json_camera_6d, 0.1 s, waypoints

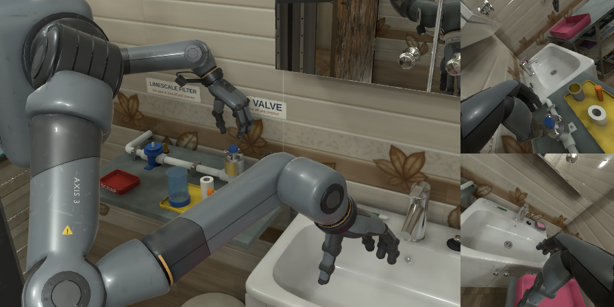R 200 180 913, 4 87 49, 82 -31 48, 96, tips 17 -13 122, 29 106 123, 6 107 125, -18 107 121. L 5 -61 1465, 5 87 48, -88 -19 44, 35, tips 17 -21 124, 26 -73 125, 6 -73 124, -13 -40 67. Base. Camera 819, -5 -88 -48
{"right": {"position": [0.200, 0.180, 0.913], "rotation": [-0.566, -0.379, 0.733, 0.823, -0.308, 0.477], "gripper": 0.096, "thumb": [0.017, -0.013, 0.122], "index": [0.029, 0.106, 0.123], "middle": [0.006, 0.107, 0.125], "ring": [-0.018, 0.107, 0.121]}, "left": {"position": [0.005, -0.061, 1.465], "rotation": [-0.475, 0.445, -0.760, -0.879, -0.194, 0.436], "gripper": 0.035, "thumb": [0.017, -0.021, 0.124], "index": [0.026, -0.073, 0.125], "middle": [0.006, -0.073, 0.124], "ring": [-0.013, -0.040, 0.067]}, "base": [0.000, 0.000, 0.000]}

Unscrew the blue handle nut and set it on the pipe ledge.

{"right": {"position": [0.200, 0.180, 0.913], "rotation": [-0.565, -0.372, 0.737, 0.824, -0.304, 0.479], "gripper": 0.096, "thumb": [0.017, -0.013, 0.122], "index": [0.029, 0.106, 0.124], "middle": [0.006, 0.107, 0.125], "ring": [-0.018, 0.107, 0.121]}, "left": {"position": [0.007, -0.054, 1.471], "rotation": [-0.476, 0.451, -0.755, -0.878, -0.195, 0.437], "gripper": 0.036, "thumb": [0.017, -0.021, 0.124], "index": [0.026, -0.073, 0.125], "middle": [0.006, -0.073, 0.124], "ring": [-0.013, -0.040, 0.067]}, "base": [0.000, 0.000, 0.001]}
